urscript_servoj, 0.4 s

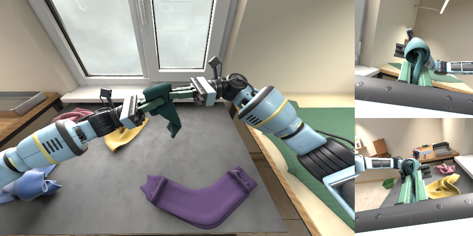R joints 102 27 -57 82 -37 58 -69, 567 16 408, -19 98 0, 98 19 -1, 8. L joints 96 47 -70 104 17 31 -122, 555 55 396, 18 -92 35, -98 -19 1, 12. Torso joints 256. Base. Head 0 43. Camera 242 0 608, 73 0 -68, 0 -100 0
servoj([1.7878, 0.4673, -0.9891, 1.4302, -0.6401, 1.0114, -1.2023]) # right
rq_move(237) # right
servoj([1.6764, 0.8158, -1.2196, 1.8112, 0.3048, 0.5391, -2.1297]) # left
rq_move(227) # left
set_torso([0.256])
set_base([0.000, 0.000, 0.0000])
set_head([-0.0010, 0.7503])

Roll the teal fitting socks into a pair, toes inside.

rq_move(255) # right
servoj([1.6779, 0.8156, -1.2223, 1.8137, 0.3032, 0.5418, -2.1277]) # left
rq_move(240) # left
